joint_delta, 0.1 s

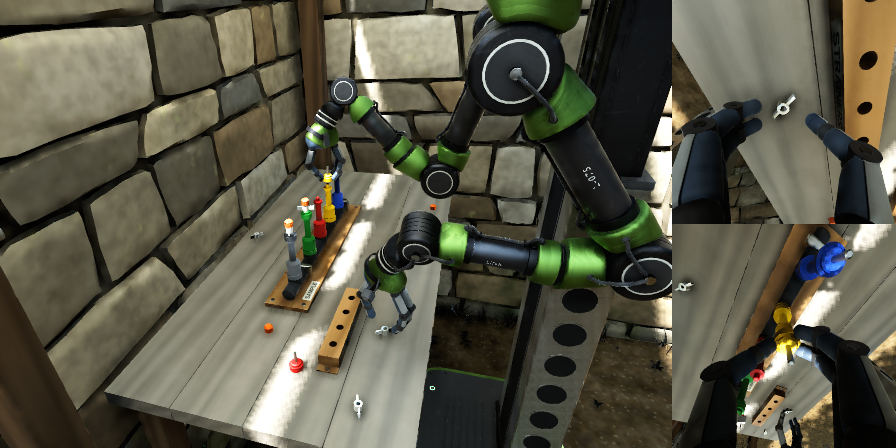R joints -1 10 126 20 -103 157, 499 -178 995, -4 -3 -100, -82 -57 5, 18, tips 0 -16 144, 12 19 146, -12 19 146. L joints 2 -44 140 16 -60 155, 258 200 844, -1 0 -100, 94 -34 0, 48, tips 0 33 145, 12 -32 147, -12 -32 146. Torso joints 621. Base. Camera 133 889 1476, 27 -83 -50, -96 -28 -5

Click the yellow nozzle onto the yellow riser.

R501507477504496504485t500527486i500471486m500471486 L505501468508528485500t500500499i500500500m500500500 B500500500
